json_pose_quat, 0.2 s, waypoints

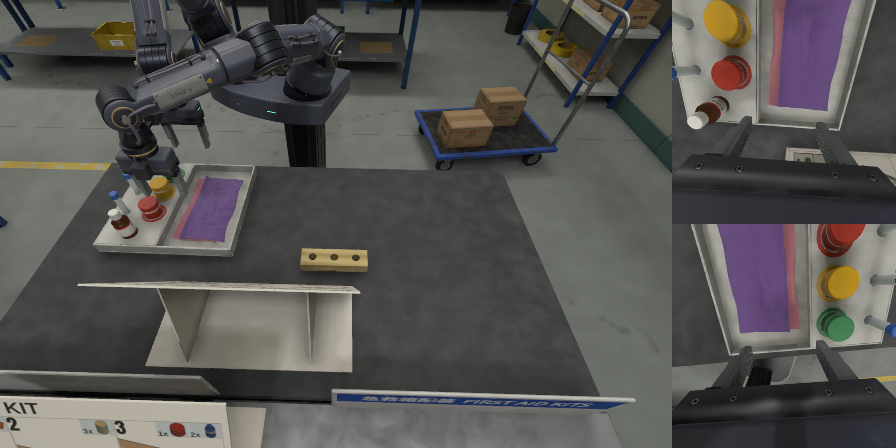R 467 -29 173, 0 0 -100, 34 -94 0, 80. L 650 38 174, 0 0 -100, -34 94 0, 80. Base. Camera 1019 638 747, -59 -24 -77, -38 92 1
{"right": {"position": [0.467, -0.029, 0.173], "rotation": [0.001, -0.985, -0.172, 0.000], "gripper": 0.080}, "left": {"position": [0.650, 0.038, 0.174], "rotation": [0.001, -0.171, 0.985, -0.002], "gripper": 0.080}, "base": [0.000, 0.000, 0.000]}

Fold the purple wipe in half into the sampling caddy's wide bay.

{"done": true}
